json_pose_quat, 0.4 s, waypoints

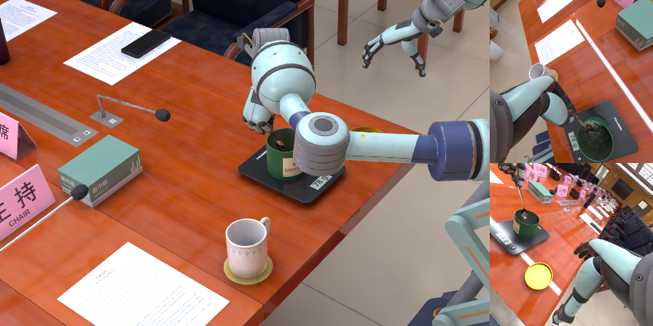R 465 -73 965, -1 0 -100, 97 26 -1, 96, tips 15 -21 117, 21 115 119, 4 116 120, -13 115 117. L 590 272 951, 6 -43 -90, 11 -90 43, 0, tips 16 -41 123, 17 -52 125, 7 -45 63, -10 -44 56. Camera -331 1417 2041, 51 -59 -63, -78 -62 -5
{"right": {"position": [0.465, -0.073, 0.965], "rotation": [0.003, -0.610, -0.793, 0.005], "gripper": 0.096, "thumb": [0.015, -0.021, 0.117], "index": [0.021, 0.115, 0.119], "middle": [0.004, 0.116, 0.120], "ring": [-0.013, 0.115, 0.117]}, "left": {"position": [0.590, 0.272, 0.951], "rotation": [0.220, 0.974, 0.059, 0.016], "gripper": 0.000, "thumb": [0.016, -0.041, 0.123], "index": [0.017, -0.052, 0.125], "middle": [0.007, -0.045, 0.063], "ring": [-0.010, -0.044, 0.056]}}

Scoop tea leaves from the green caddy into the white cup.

{"right": {"thumb": [0.015, -0.022, 0.118], "index": [0.021, 0.116, 0.119]}, "left": {"position": [0.589, 0.261, 0.905], "rotation": [0.216, 0.974, 0.058, 0.017], "thumb": [0.019, -0.058, 0.116], "index": [0.020, -0.034, 0.116], "middle": [0.007, -0.044, 0.063]}}
